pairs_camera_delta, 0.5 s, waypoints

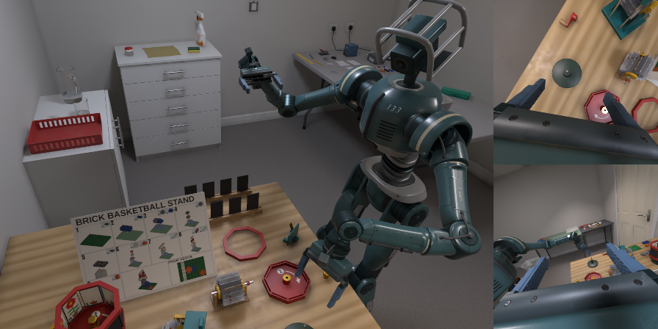R 61 -269 1220, 27 61 -74, -96 17 -22, 110. L 187 338 962, -34 88 34, -62 -48 62, 110. Base. Camera 1789, 3 -82 -57

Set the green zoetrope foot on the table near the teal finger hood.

R: position x=+0 y=+0 z=+0 | L: position x=+2 y=+27 z=-2 rotation rx=+0.0 ry=+6.3 rz=+4.1 grip=-40 | base forward=+0 left=+0 turn_left=+0.0
